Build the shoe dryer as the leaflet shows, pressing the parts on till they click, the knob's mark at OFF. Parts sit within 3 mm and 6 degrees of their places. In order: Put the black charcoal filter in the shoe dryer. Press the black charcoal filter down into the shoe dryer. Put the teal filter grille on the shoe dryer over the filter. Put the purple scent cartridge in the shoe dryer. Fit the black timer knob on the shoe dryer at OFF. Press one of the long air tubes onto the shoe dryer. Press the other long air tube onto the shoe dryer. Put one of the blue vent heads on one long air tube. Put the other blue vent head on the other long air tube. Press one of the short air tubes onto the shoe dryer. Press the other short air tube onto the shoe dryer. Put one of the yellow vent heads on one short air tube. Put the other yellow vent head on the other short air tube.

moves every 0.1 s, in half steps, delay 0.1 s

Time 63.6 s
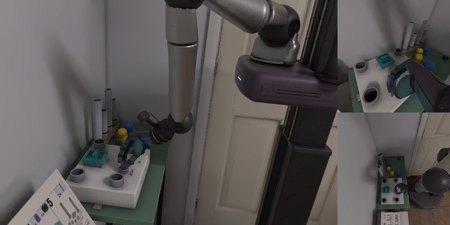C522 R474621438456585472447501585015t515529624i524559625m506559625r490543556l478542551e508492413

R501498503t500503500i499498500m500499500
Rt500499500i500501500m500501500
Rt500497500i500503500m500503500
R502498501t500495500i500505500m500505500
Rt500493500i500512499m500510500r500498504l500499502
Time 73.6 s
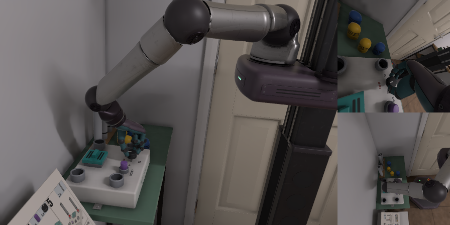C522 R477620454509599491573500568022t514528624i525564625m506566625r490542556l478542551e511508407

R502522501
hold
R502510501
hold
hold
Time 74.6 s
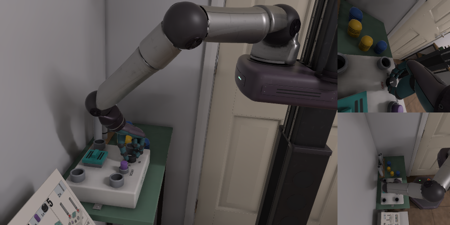C522 R477624454508599491574500568022t514527624i523563625m507565625r490543556l478542551e510511408

hold
hold
hold
R504514501
R504502500
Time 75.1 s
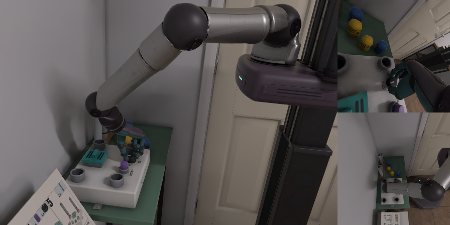C522 R477625454508599491574500568021t513527624i525562625m505565624r490543556l478542551e510512408

R504496500
R504490501e505496493
Re505502493
hold
hold
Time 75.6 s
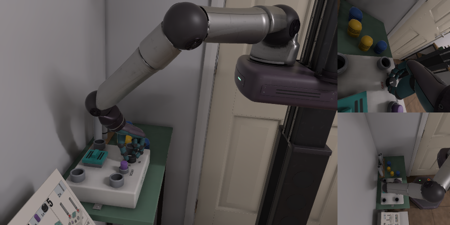C522 R477624454509599491574500568021t513527624i525562625m505565625r490543556l478542551e510511407

hold
R502494501
hold
Rt503523493i498489496m500490496
R502498501t499500500i500499500m500499500
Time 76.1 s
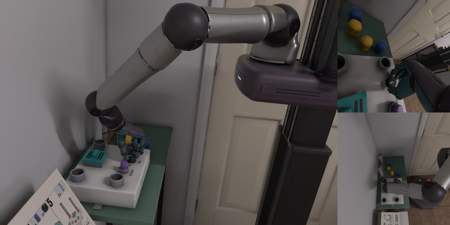C522 R477624454509599491574500568021t514527624i525562625m505565625r490543556l478542551e511512407

R502500501t500498500i500502500m500502500
Rt500496500i500504500m500504500
Rt501491499i500511499m500510499r500499502l500499501
Ri500513500m500511500r500500504l501497503
Rt501496500i499508500m501505500r500499505l500499504
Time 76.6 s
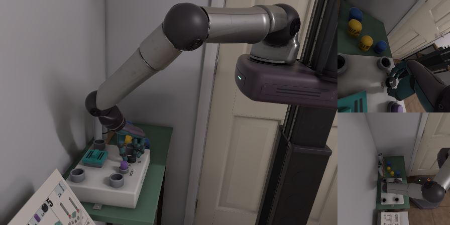C522 R477624454509599491574500568036t514520624i525570625m505572625r490543557l478541551e511512407

Rr500497505l500499503
R501494503t501502500i499499500r500497504l500501504
R500474506r500498503l501499504
R496450511t500497500i499503500m500504500r500500502l501499504
R491438529504496508500r500500502
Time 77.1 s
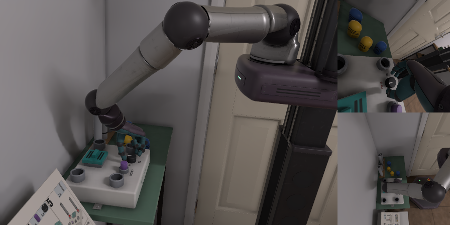C522 R477622454509599491574500568041t515518624i524575625m506575625r490540564l479540558e511511407

R487438551510490514500
R485452575514484525500r500500501
R480464593519480530500
R478472605521478536500
R478476609523476536500
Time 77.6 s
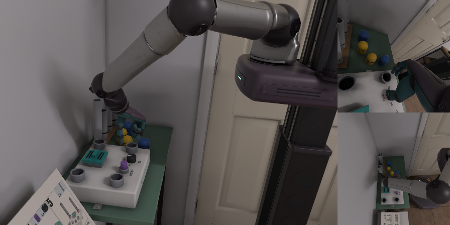C522 R473612467496600498567504574048t514515624i523578625m506579625r490540565l479539559e513503405

R478478611525476537500
R480480612525476537500
R480480612524476539500
R479482614524476539500
R479482614524476539500
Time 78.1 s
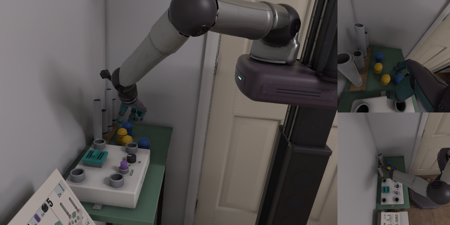C522 R467608489470595510552508585048t514515624i523578625m506579625r490540565l479539559e513503404

R479482614524476539500
R479482614524478539500
R481482615524478539500
R478482616522476538500
R479484614522476538500
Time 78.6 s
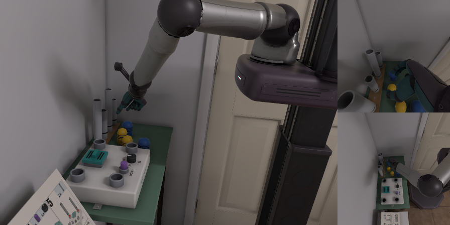C522 R461604512444581517536505593048t514515624i523578625m506579625r490540565l479539559e507505413

R470492604520480533500
R458502589517484528500
R444516564510488519500
R435526544
R436528528
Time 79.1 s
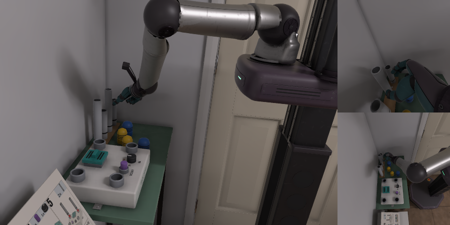C522 R451604529428567517523500597048t514515624i523578625m506579625r490540565l479539559e498509431

R448524519501500503500
R467514509
hold
R495502502
hold
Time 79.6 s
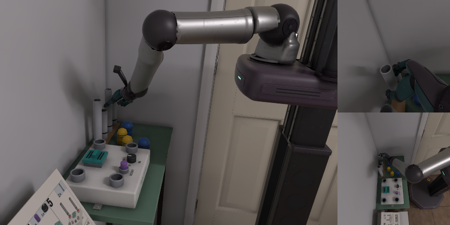C522 R443608532427566517523500597048t514515624i523578625m506579625r490540565l479539559e497517434

hold
hold
Rt501506500i500495500m500495500
hold
hold
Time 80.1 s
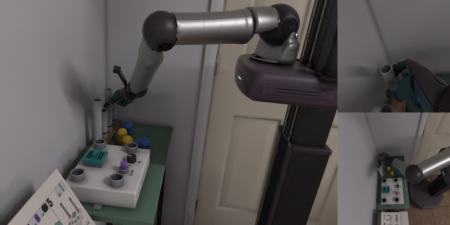C522 R443608532427566517523500597044t515517624i523576625m506576625r490540565l479539559e497518434

Rt500504500i500495500m500495500
Rt500503500i500495500
Rt500503500i500495500m500496500
Rt500504500i500495500m500496500
Rt500504500i500495500m500496500
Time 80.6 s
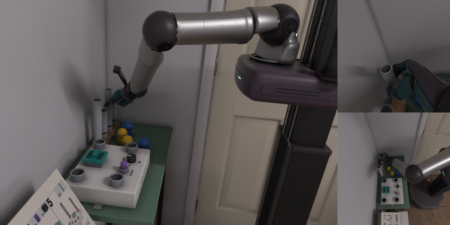C522 R443608532427566517523500597031t515523624i523569625m506570625r490540565l479539559e497518434

Rt500504500i500495500m500496500
Rt500499500i501500500m500495500
Rt500505499i500497499m500499499
Rt501515496i499493498m500495498r500501498l500501498
Rt502525492i498488496m499492496r500500497
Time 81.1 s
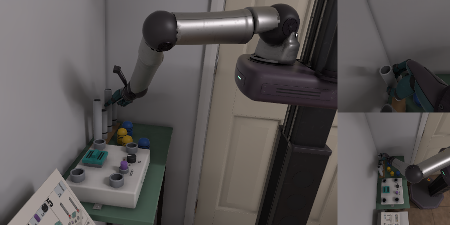C522 R443608532427566517523500597027t515523625i524566625m506566625r490540565l479539559e497518434

Rt502526492i498487496m499489496l501500497
R502484501m499488496r500500497l501500498
R502460501i498487496r500500497l501501498e497466501
R506436500500498500500l500500498e496436500
R514420497500496500500r500500497l500500498
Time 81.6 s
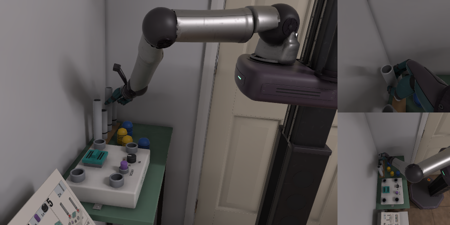C522 R443605532427566517523500597024t515526624i523565625m505566625r490540561l479540555e497516434

R531410490500492500500
R554402482500488500500r500501497l500501498
R573396472500482500500
R583394461497478501500e532354523
R580402440497474501500r499501499l500501498e543364512
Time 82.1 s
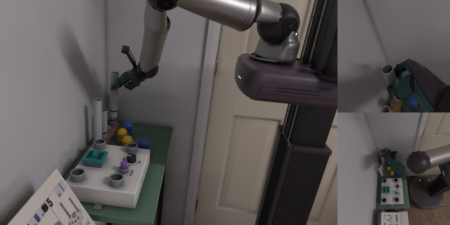C522 R451586529426566512516499599024t515526624i523565625m505566625r491541557l479541553e498493436

R569416417497472501500e550386491
R551438393500470500500e553412462
R532462373500472500500r500501499e551444438
R517480363500472500500e549468420
R506490359499474502500e549480414
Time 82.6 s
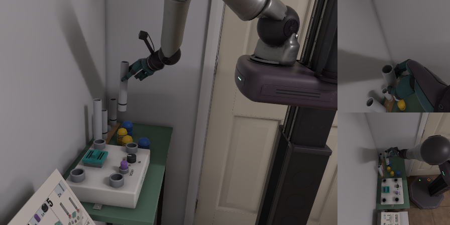C522 R462572510425566498497500600024t515526624i523565625m505566625r490542556l478542551e507471433

R502496358500474500500e552488411
R502498358500476500500e558490413
R500498357500476500500e564490415
R502500358499476502500e567492418
R497500358499476502500e570494421
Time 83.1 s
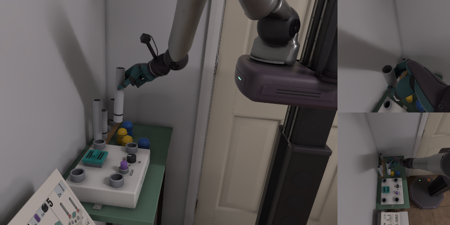C522 R463571480426566485480500598024t515526624i523565625m505566625r490542556l478542551e518468415

R493504359498476499500e570498428
R481508361498476499500e565504435
R467514364498474499500e553514443
R450522370499474502500e534524455
R435528377500474500500e521534461
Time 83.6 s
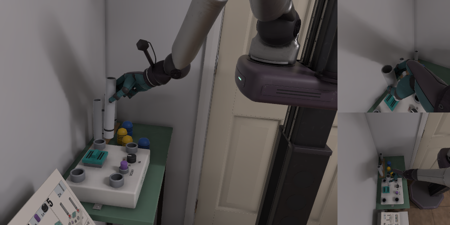C522 R459573451430566472463500593024t515526624i523565625m505566625r490542556l478542551e532468401

R426534385500476500500e507540469
R423536392500476500500e496546475
R433540411500480500500
R453546438500486500500
R475544465500492500500
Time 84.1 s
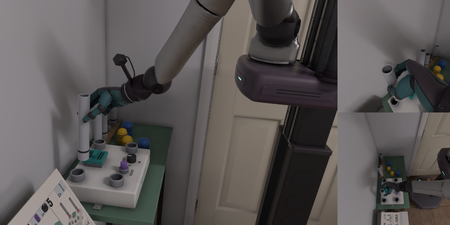C522 R445580429435566462449500586024t515526624i523565625m505566625r490542556l478542551e534476394

hold
R498512495
hold
hold
hold
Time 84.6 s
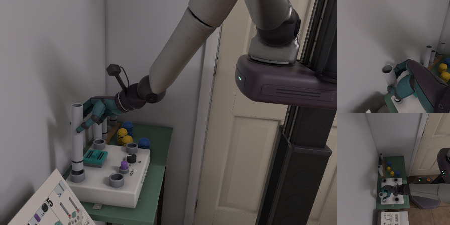C522 R443585425436566460447500585024t515526624i523565625m505566625r490542556l478542551e532481393

R496500499503500497500
R491504495504500495500
R491510495504500495500
R496516499
R500524500
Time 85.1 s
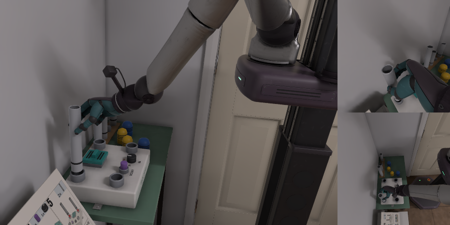C522 R442587424438568461447500585024t515526624i523565625m505566625r490542556l478542551e532482392

R502530501
R502534501
R501532503
R502522501t501525492m500489495r500501500
hold
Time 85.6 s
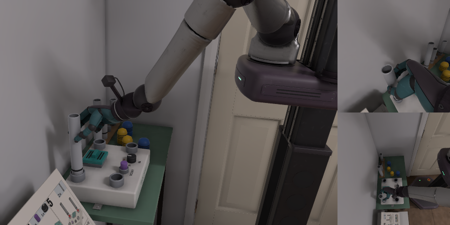C522 R441593424438568462447499585024t515526624i523565625m505566625r490542556l478542551e530488392

hold
hold
hold
R501504503t504536485i498482493m500483492
R501508503t505542481i498478492m500480491
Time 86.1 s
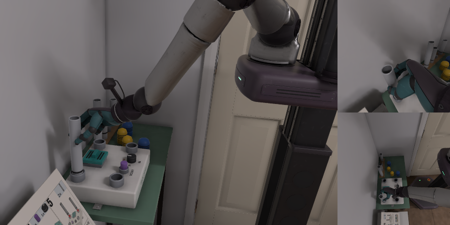C522 R441594424438568462447500585024t514526624i523565625m506566625r490543556l478542551e530489392

R501516503t505543480i497477492m499479490
R501520503
R503526503t505543479e501530492
R506532502e501530492
R506530502
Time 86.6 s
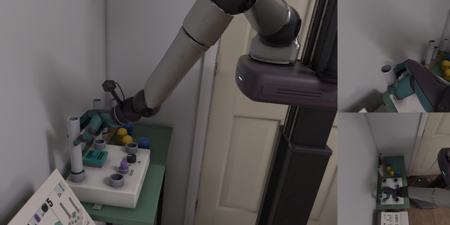C522 R441595424437567461447499585023t516527624i523565625m504565624r490543556l478542551e529491391

hold
hold
hold
Rt501523492i499488496m501489496
Rt499500500i500499500m500499500
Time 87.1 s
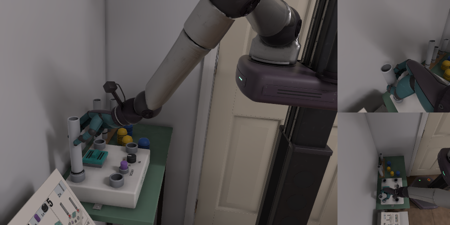C522 R441596424436567461447498585023t517527624i524565626m504565624r490543556l478542551e530492391

Rt499498500i500502500m499502500
Rt498496500i499504500m499504500
R502508501t498492500i500510500m500509501r500499502l500499501
Rt498492500i500509500m501511501r500498504l501497503
Rt498495500i500506500m502505501r500499503l500498505
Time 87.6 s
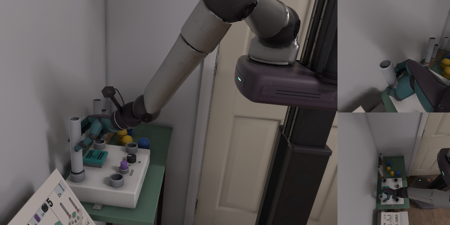C522 R441599424438568462447499585036t517521624i524572626m504572625r490542557l478541551e529494391

Rt498499500r500499507
Rt499501500r500499505l500500502
Ri500499499r500499505l501500502
hold
Rr500500502l500500502
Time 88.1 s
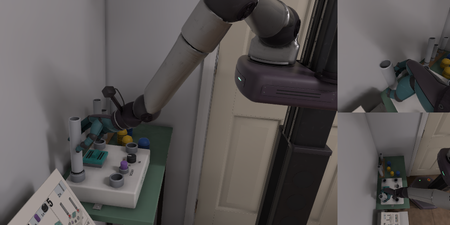C522 R441599424438568462447500585042t515518624i524575625m506575625r490540565l479539556e529494391

Rl500500502
hold
R505496504t500497500i500504500m500504500l500500502
R522486515
R543476527
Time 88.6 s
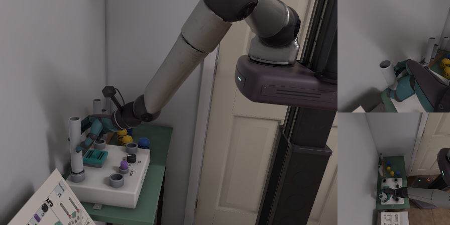C522 R442599424438568462447499585044t515517624i524576625m506577625r490540566l478539559e529494391

R562466540
R567466550500502500500
R554476573500512500500e493476514
R534492598498522499500e478498518
R518506622497534501500
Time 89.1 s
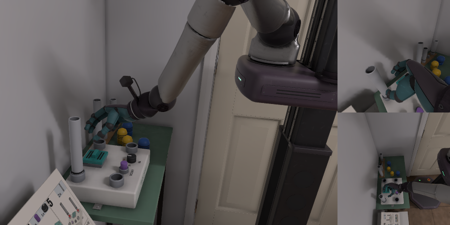C522 R452594434437568464450499587048t515515624i524578625m506579625r490540566l478539560e529487393

R511514636499538502500
R509518642499542502500
R506520643499542502500e450538537
R506520645499544502500e452542538
R506520645499544502500e453546540
